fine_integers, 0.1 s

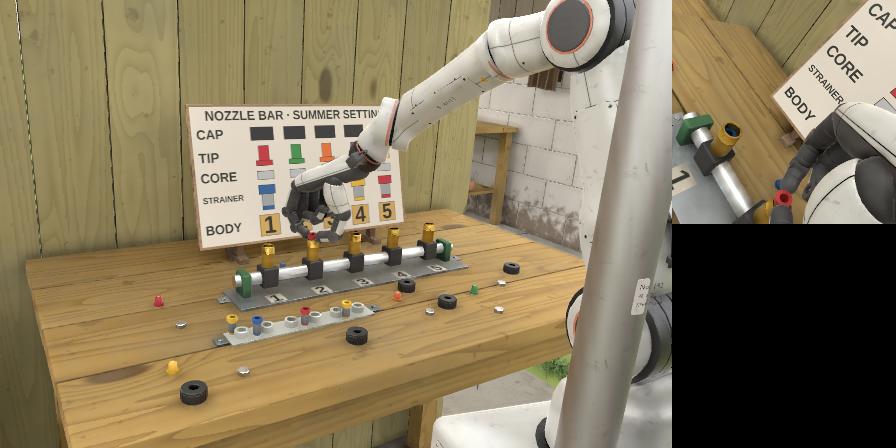R 640 240 97, 5 5 -100, 74 67 7, 4, tips 24 48 154, 25 84 156, 9 62 105, -14 57 93, -30 56 84. Base. Camera -432 534 467, 91 -29 -29, -29 -96 5
64029,23973,9741,12533,28503,1029,396,2410,4760,15410,2548,8391,15622,923,6182,10468,-1391,5722,9333,-3025,5559,8433,0,0,0

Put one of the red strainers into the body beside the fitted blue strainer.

64030,23973,9741,12533,28500,1037,0,2505,5218,15259,2623,7905,15412,924,6182,9968,-1392,5719,8981,-2937,5639,8086,5,-14,0
